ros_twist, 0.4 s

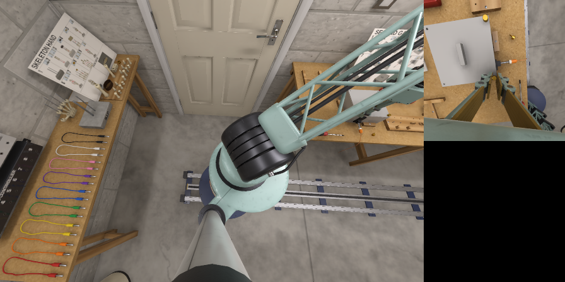R -240 -715 919, 0 0 -100, -44 90 0, 12. Base. Head -45 69. Camera 20 170 1627, 26 -26 -93, -71 -71 0

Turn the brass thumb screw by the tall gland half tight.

twist: {linear: {x: 0.000, y: 0.000, z: 0.000}, angular: {x: -0.01, y: 0.00, z: -1.52}}
gripper: {position: 0.000}
cmd_vel: {linear: {x: 0.000, y: 0.000}, angular: {z: 0.000}}
head: {pan: 0.00, tilt: 0.00}
